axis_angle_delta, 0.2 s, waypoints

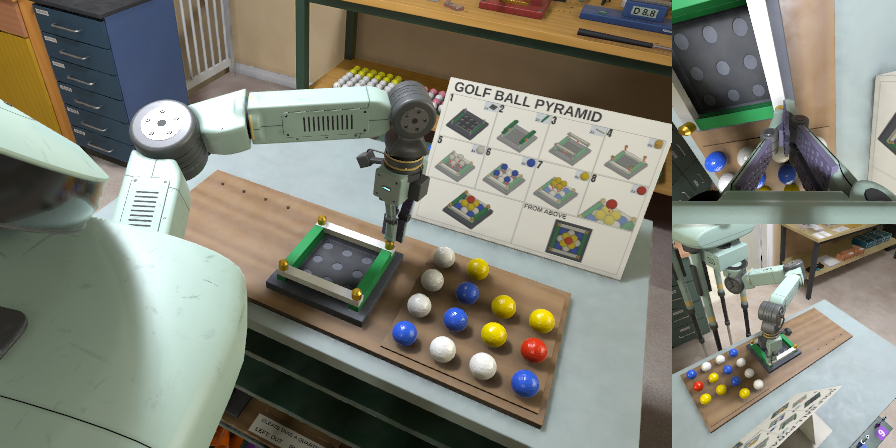R 681 -262 87, 0 0 -100, 90 -44 0, 0. Base. Camera -50 -296 703, 75 14 -64, 22 -97 4

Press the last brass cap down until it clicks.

position: -0.5 -0.9 1.1; rotation: -0.98 0.09 -0.17 0.3; gripper: 4.0
base: 0.0 0.0 0.0
